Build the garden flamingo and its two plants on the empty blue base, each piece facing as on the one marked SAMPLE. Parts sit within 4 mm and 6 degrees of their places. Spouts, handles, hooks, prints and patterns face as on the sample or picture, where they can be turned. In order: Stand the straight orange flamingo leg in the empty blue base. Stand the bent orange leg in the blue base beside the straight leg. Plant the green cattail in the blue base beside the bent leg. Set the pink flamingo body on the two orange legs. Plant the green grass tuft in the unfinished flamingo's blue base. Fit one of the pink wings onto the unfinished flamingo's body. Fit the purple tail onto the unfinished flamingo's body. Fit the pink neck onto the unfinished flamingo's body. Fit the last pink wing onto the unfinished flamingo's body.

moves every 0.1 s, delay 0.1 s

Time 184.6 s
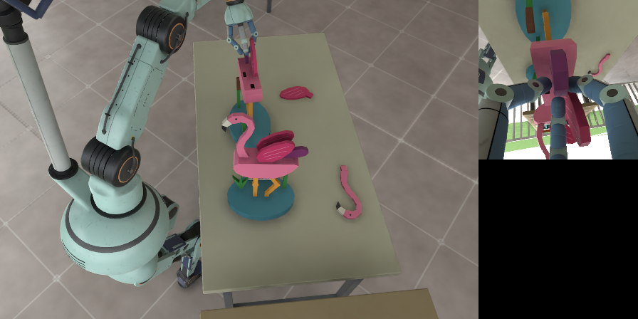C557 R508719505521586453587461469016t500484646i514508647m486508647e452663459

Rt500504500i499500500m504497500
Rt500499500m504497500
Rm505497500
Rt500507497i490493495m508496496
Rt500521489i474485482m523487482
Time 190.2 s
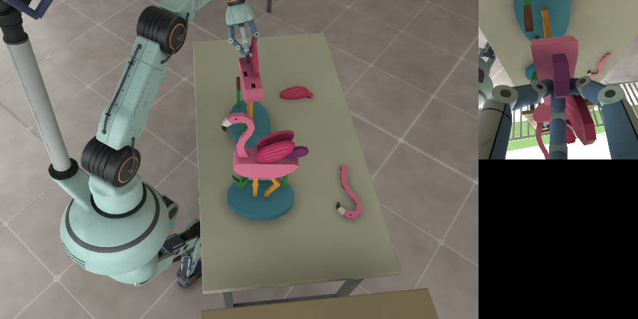C557 R509719504521585452587461469005t500488645i512507646m494503645e452663459

R502503503t500522487i473483479m525486479
R502506503t500523486i471482477m526485477
R501508502t500525483i468480473m530483472
R500511501t500527480i466478468m532481467
R501512501t500528479i465477466m533480465
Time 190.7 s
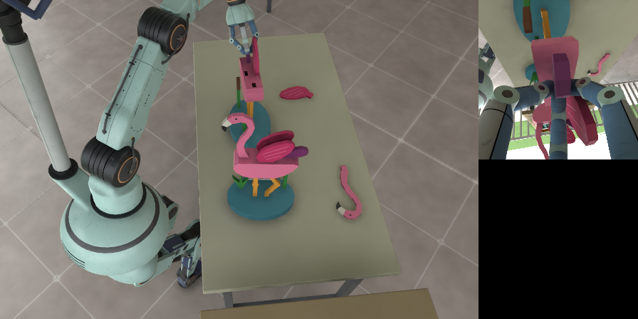C557 R509720504521585452587461469004t500490645i511508645m494504645e452664460

R502512501i464478466m534480465
R502512501
hold
hold
R503512502500500502500
R504512503498501504500
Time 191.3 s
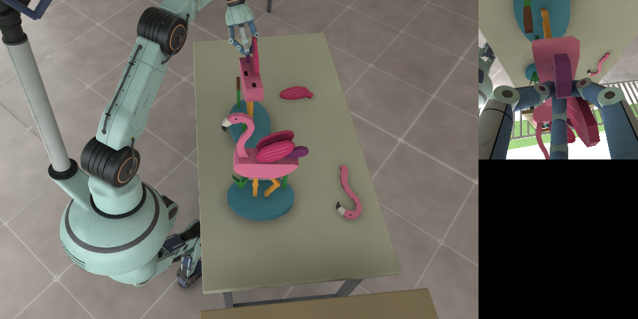C557 R509720504521585451587461469004t500491644i510509645m495505644e453665461

R504512504497501506500
R505512504497500506500
R505511504497500506500
R504510503497501505500
R503511502
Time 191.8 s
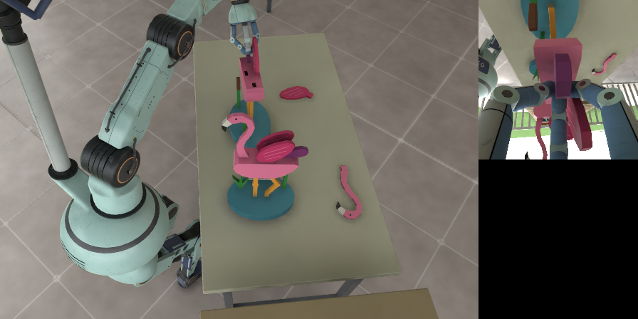C557 R509721505512583445590468471004t500490644i509510645m494504644e457677466

R502512502
R502512502
R502513502
hold
hold
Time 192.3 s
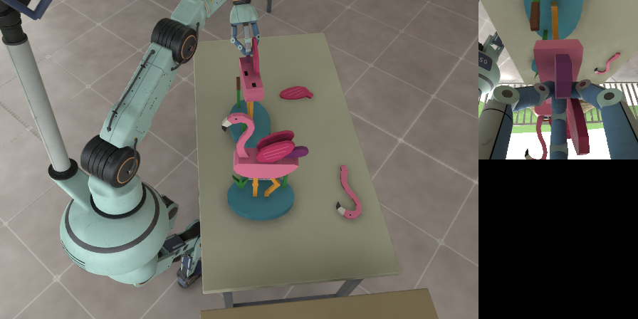C557 R509722505511582444590468471004t500491644i508510645m494504644e458678467

hold
R503512502
R503513501
R502514501
R502514501
R502514501
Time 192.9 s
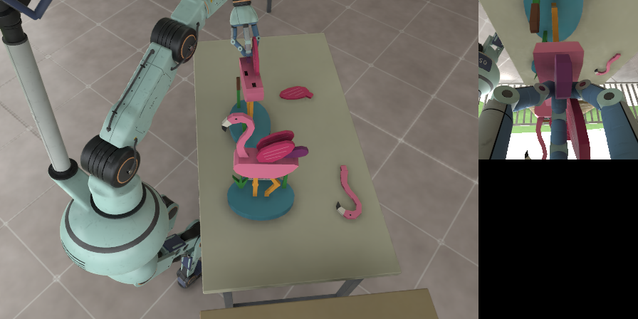C557 R509723505511582444590468471004t500491644i508510645m494504644e458677466

R502514501
hold
hold
R502510501
R502507500
R501503499
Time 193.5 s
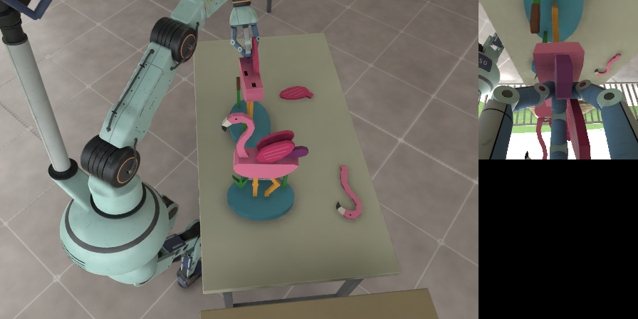C557 R509723505511582444590468471003t500491644i508510645m495504644e457676466

R500500498t500521486i473480477m527483476
Rt500508496i490492494m510494494
Rt500499500i501500500m499501500
Rt500497500i503501500m497502500
Rt500495500i504502500m495503500
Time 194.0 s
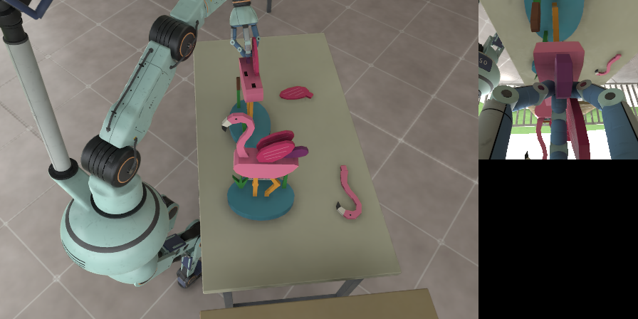C557 R509723504511583445590469471007t500488645i510512645m493505644e457674465

Rt500491501i508501500m488506501
R500500500t500490502i509500501m488506502
Rt500494502i506499501m492504502
hold
R500497502502500498500m499500501
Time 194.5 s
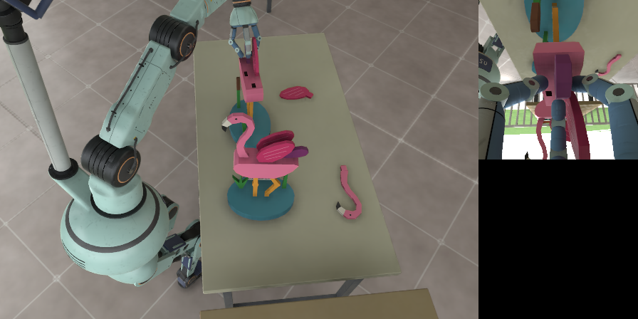C557 R509723504511583445590469470027t500478647i519512646m482511646e457674465

R499494504504500496500
R498490505506500493500
R498487506508500491500
R499486507509500490500
R498486507509500491500
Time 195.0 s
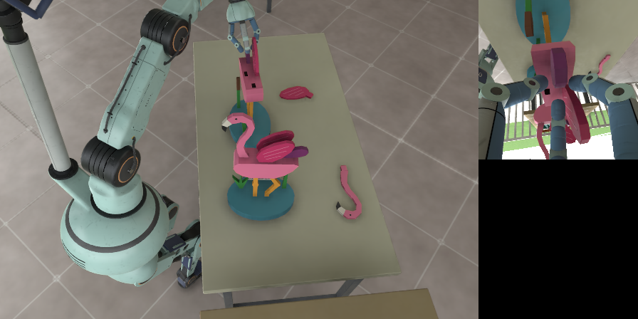C557 R509718507521586453586461467028t500478647i519512646m481511647e453667462

R496484508506500495500
R496479508505502498500t500494500i505502500m495503500
R498473507507506501500t500490500i509504500m491505500
R499468504511510502500
R503468501513512502500
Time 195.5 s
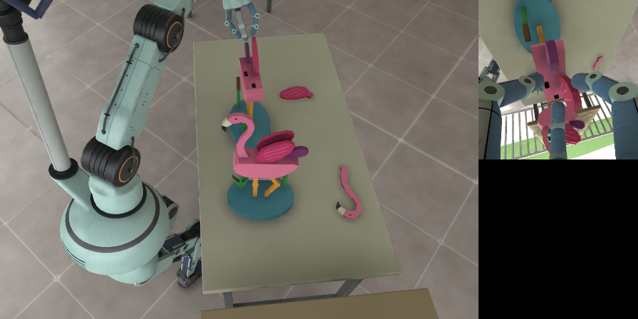C557 R508704512523591466580463453043t500470647i526514646m475515647e451661458

R507472499514512502500
R512476497514513502500
R517481494512513501500
R527492489510514500500
R537504486507515498500
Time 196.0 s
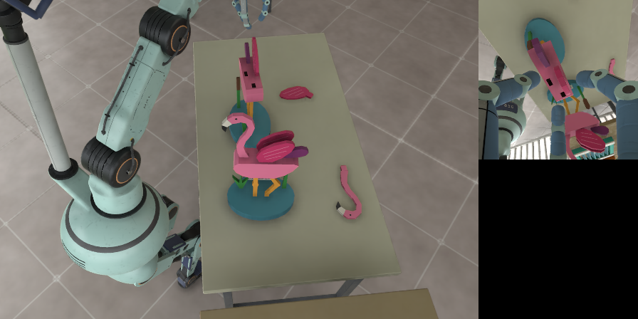C557 R515693509515598484566478428047t500468647i528516646m472516647e457660453

R541516483504514497500
R541526481501512497500
R538531480499510497500
R535534481498510498500
R532537481498509498500
